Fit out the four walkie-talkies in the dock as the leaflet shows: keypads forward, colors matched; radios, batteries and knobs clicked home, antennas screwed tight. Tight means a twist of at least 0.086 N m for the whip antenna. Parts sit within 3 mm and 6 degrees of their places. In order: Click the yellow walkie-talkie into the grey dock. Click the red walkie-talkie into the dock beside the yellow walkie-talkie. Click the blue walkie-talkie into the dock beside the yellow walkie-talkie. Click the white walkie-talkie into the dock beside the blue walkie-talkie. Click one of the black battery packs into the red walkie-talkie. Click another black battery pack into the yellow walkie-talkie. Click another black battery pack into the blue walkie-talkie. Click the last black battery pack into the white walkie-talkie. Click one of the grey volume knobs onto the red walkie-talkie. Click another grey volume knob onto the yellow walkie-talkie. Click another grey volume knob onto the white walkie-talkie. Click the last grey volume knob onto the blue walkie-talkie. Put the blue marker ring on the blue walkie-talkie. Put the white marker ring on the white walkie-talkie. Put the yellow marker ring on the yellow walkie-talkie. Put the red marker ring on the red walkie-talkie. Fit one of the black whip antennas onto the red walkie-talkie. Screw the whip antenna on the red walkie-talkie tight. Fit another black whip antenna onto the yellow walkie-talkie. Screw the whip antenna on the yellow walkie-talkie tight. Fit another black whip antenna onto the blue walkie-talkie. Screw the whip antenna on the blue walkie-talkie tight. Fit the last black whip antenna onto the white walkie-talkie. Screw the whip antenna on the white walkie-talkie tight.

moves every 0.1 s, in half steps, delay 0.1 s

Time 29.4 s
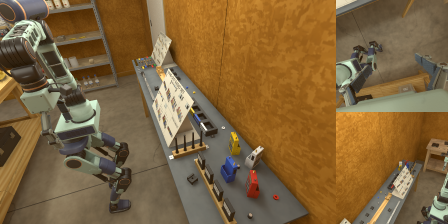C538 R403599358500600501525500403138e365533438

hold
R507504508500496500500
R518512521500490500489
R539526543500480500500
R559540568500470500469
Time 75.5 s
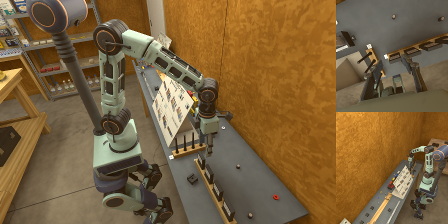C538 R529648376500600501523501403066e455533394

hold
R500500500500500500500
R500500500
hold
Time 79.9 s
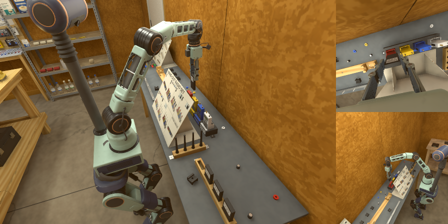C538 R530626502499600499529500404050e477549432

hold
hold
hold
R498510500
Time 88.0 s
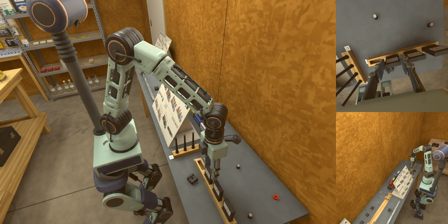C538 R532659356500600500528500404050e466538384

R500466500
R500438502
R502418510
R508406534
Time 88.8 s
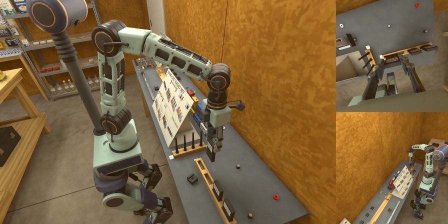C538 R536630371500600500529500404050e454533391

R522446616
R518454616
R516458620
R514466622
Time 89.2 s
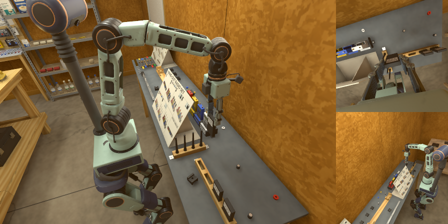C538 R540619396500600500529500404050e452532396

R512472622
R508476624
R504480626
R500486626
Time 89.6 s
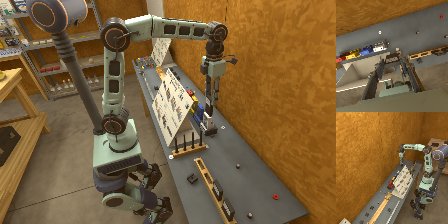C538 R541613423500600500529500404050e456533400

R498492624
R496500626
R492508628502500500500
R488520622
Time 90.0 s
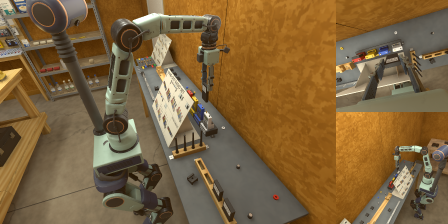C538 R540612450500600499529499404050e462535407

R486530620
R484548610
R483560596502500500500
R489556564
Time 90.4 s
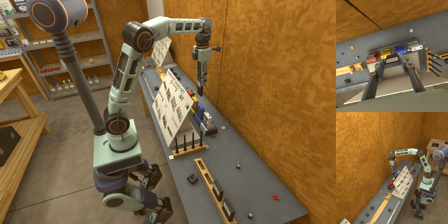C538 R537620475499600499528500404050e470540416

R494542534
R498522512
Re506502494
hold
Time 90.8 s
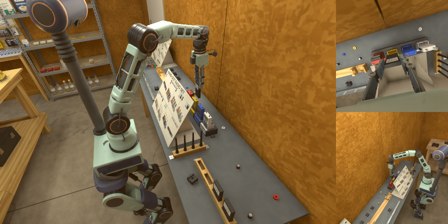C538 R536628482499600500528500404050e474543421

hold
R500512500
R500526498
R500544498500498500500
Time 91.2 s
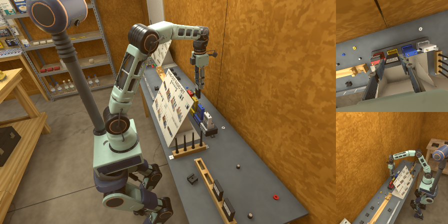C538 R536629482499600500528501404050e474543420

R500554498
R498550500
R496536500
R496524500
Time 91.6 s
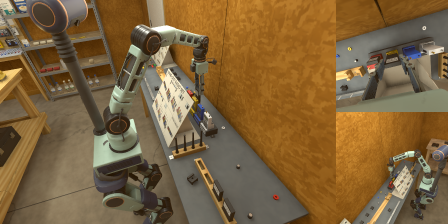C538 R536640481499600500529501404050e476545421

R498516500
R500516500
R500518500
R498522500
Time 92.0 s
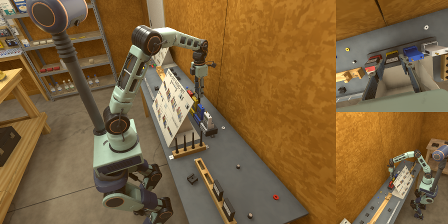C538 R535645482500600500529501404050e477545421

R498526500
R500528498
R500528498
R498530500
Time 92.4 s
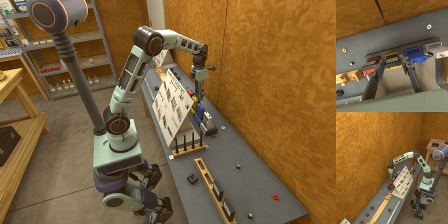C538 R535649482500600501529501404050e478546422

R498534500
R498536500
R498536500
R498530500
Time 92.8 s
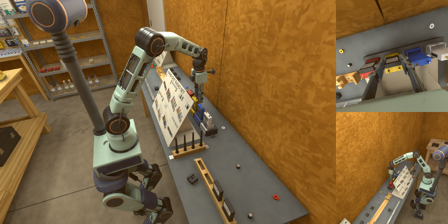C538 R535654482500600500529500404050e480547423

R498522500
R498524498
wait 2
R498510500
R498498500
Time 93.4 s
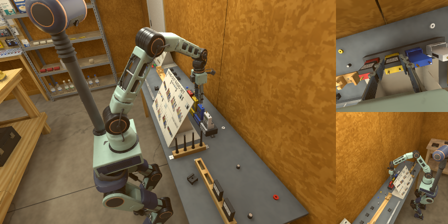C538 R535655482500600500529500404050e480548423

R498496498
R498494498500500500500
hold
hold
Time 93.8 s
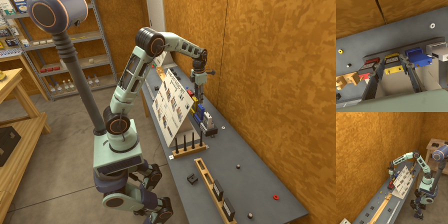C538 R535655482500600500529500404050e480547423

R498496500500500500512
hold
hold
hold
R502490500
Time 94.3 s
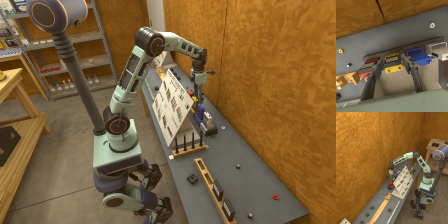C538 R535654482500600501529500404062e480547423

R502474500
R502450498
R500428496
R504422476
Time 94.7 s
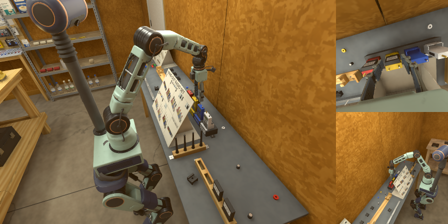C538 R535649481500600501529501404062e478546422

R511434442
R519456406
R522474382
R522486372498502502500
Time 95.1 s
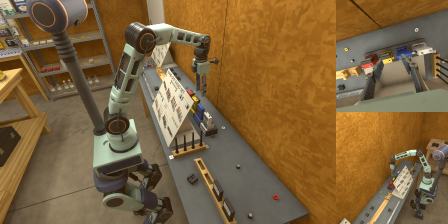C538 R538635470501600501529501404062e472541415

R520492370
R516496368
R514498364
R512500368498500500503
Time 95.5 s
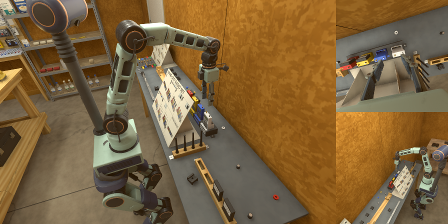C538 R542632441500600501528501404062e465536405

R508504368
R504506366
R502508368
R500510368
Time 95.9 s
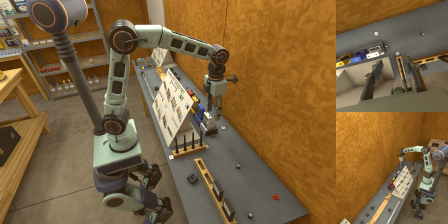C538 R544633412500600501529500404065e461535399

R498514366
R494518368498502502500e507506464
R492524368
R490530370
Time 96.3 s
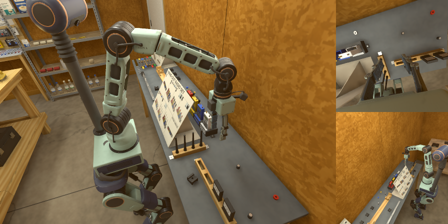C538 R544636384500600501528501404065e462535392

R486534374
R484538374
R482540378
R484536396
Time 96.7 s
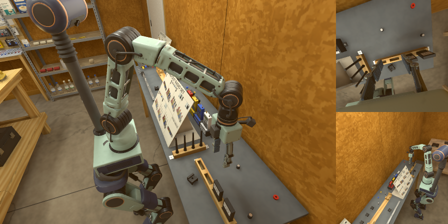C538 R541643356499600501528501404065e465538383

R487526426
R493516460
R498506484
hold
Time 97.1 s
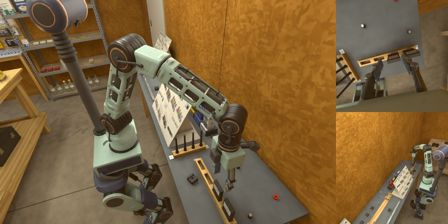C538 R539649339500600501528501404065e469541376

hold
hold
hold
R496518500
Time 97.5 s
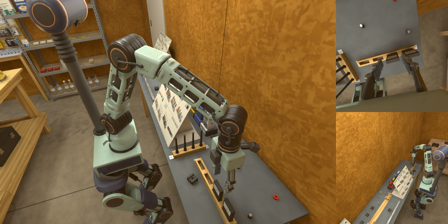C538 R539649338500600500528500404065e469541376

R494536500502498500500
R496544500
R498540500
R500528500
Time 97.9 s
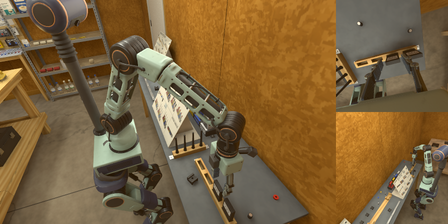C538 R538656338500600501529501404065e470542375

R500514500500500498460
R500504500500500498460
R500500500500500500460
R500500500500500500460
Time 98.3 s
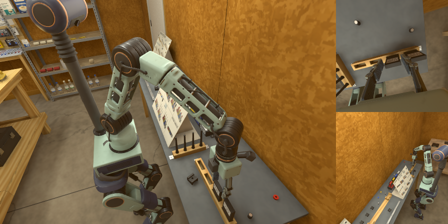C538 R538660338500600501528501404057e471543374

R500500500500500500490
R500500500500500500490
R500498500500500500490
R500484500
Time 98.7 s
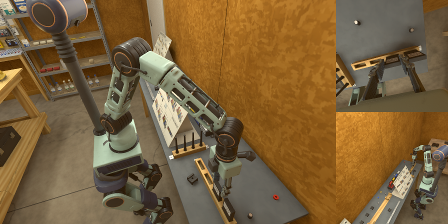C538 R538659338500600501528501404050e472543374

R500462502
R500432504
R500410514
R503400542
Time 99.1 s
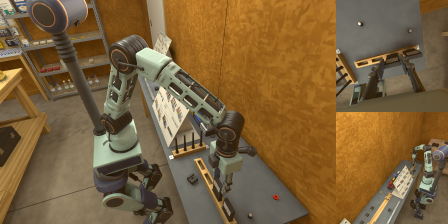C538 R538652338500600501528501404050e469541376

R503406572
R505420596
R506434612
R506446620
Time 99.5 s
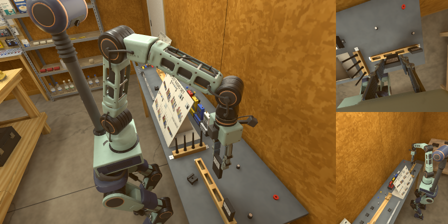C538 R538631353501600500529500404050e460536385

R506450626
R504458628
R506462628
R506468628
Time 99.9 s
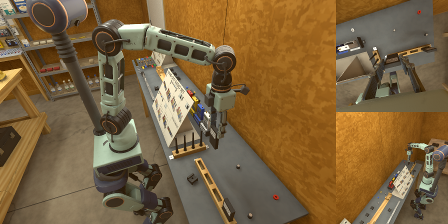C538 R539620379500600500529500404050e453533393

R506472630
R506478632
R508482632
R508490632
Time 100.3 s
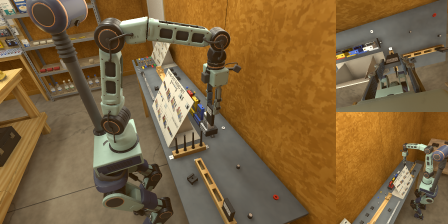C538 R540614408500600500529500404050e453533398

R506496634
R506508632
R506522628e550518523
R506544620
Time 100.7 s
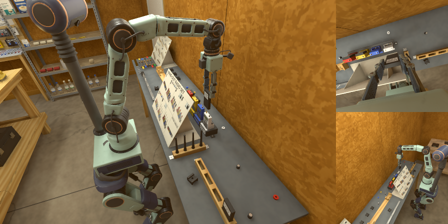C538 R541613436499600500528500404050e460535403

R505560602502500500500
R503558572
R503544540
R500524514
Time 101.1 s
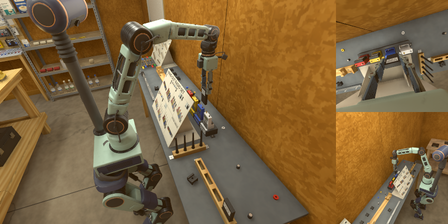C538 R542625459499600500529500404050e471540409

hold
hold
hold
R502510500
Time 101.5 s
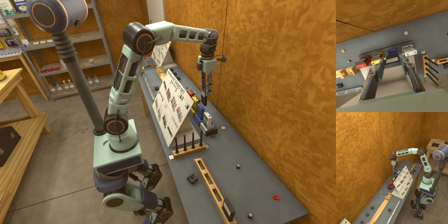C538 R542628461499600501528501404050e472540410

R504526500
R504546500
R500556500
R498550500
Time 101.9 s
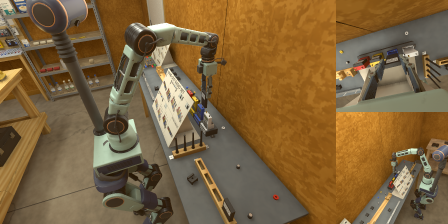C538 R543633461499600501528501404050e474541410

R496536498
R498524498
R498516500
R500516500
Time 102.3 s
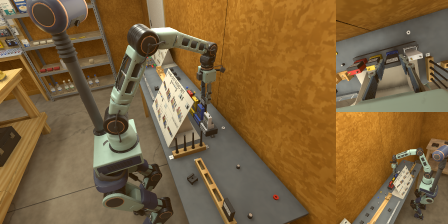C538 R542642460499600501528501404050e475542411

R500518500
R500522500
R500526500
R500528500
